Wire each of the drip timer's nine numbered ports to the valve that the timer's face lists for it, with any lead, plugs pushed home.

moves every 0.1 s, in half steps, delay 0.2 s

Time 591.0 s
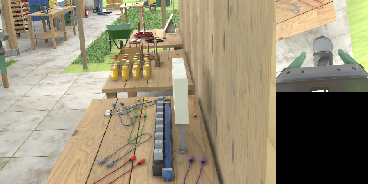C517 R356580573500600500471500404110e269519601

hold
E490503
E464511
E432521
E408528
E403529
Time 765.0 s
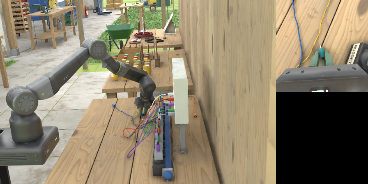C517 R489696750483590540592500540015e434582697

hold
R498490498
R498476498
R498450498
R498424498500502500500
R496406494496510500500
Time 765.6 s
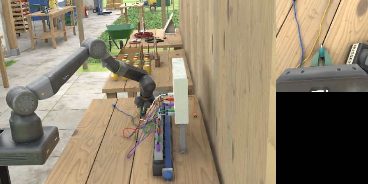C517 R489693750482590540592500540015e433579696

R493400484492518501500
R488400465488534501500
R482402445482550503500
R479406431480560501500
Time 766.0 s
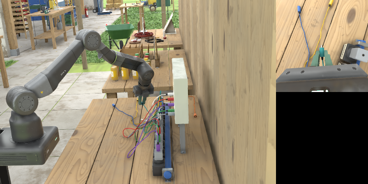C517 R488673748487591538595502530015e424563691

R481414425482566501500
R488428417484568499500
R496442406486568497500
R501450394490568495500
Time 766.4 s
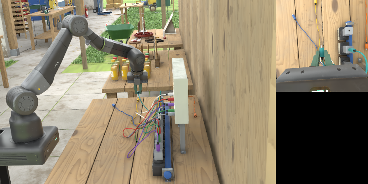C517 R484654733501596529599504483015e411545682

R504454385491568493500
R514462385495566492500
R529472390497566490500
R551488392499564488500
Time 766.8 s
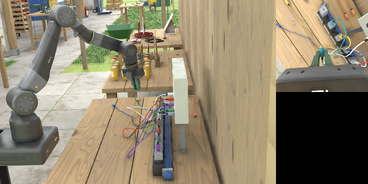C517 R485643710517597517578497437015e402535670

R565500395503564488500
R573508399507562485500
R574510405507560483500
R561510424509556483500
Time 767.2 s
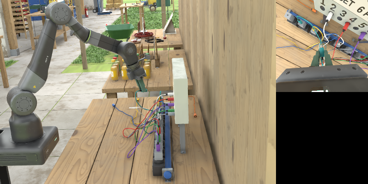C517 R497641687531595507539494408015e405535664

R550512444511548485500
R544522467507534487500
R543536485503520492500
R536532496502510496500
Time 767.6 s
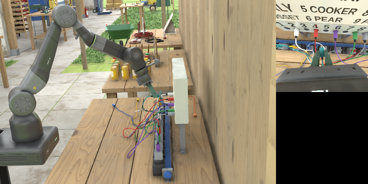C517 R510644672542591499501499400015e412538661

R522520497
R508508497
hold
hold
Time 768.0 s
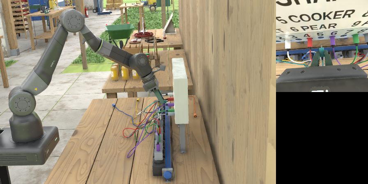C517 R517651671544590497494500400015e418543663

hold
R502498500
R508498499
R514498497502502500500
R520498497
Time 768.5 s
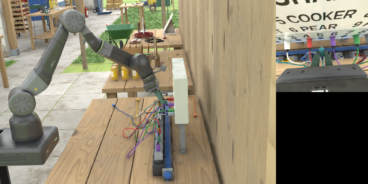C517 R518651671544590497494500400015e419543663

R520498497
R518498497
R518498499
R518498499
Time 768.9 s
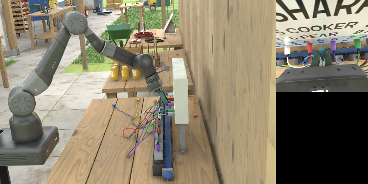C517 R522651670544590497493500400015e421546663

R518496497
R524498496
R524498498
R526498498
